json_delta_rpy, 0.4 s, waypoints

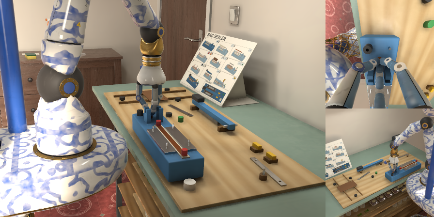R 342 157 97, -1 0 -100, 86 -50 0, 0, tips 0 -8 148, 7 4 148, -7 4 148. Base. Camera 13 -872 470, 32 89 -32, 94 -33 2

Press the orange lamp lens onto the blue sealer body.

{"arm": {"position": {"x": -1.0, "y": 0.5, "z": -10.2}, "rotation": {"roll": 0.0, "pitch": 0.1, "yaw": 0.0}, "grip": 0.28, "thumb": {"thumb_x": 0.0, "thumb_y": 27.6, "thumb_z": -21.1}, "index": {"index_x": -35.5, "index_y": -20.6, "index_z": -34.7}, "middle": {"middle_x": 34.3, "middle_y": -19.5, "middle_z": -33.7}}, "base": {"forward": -0.1, "left": -0.2, "turn_left": 0.0}}
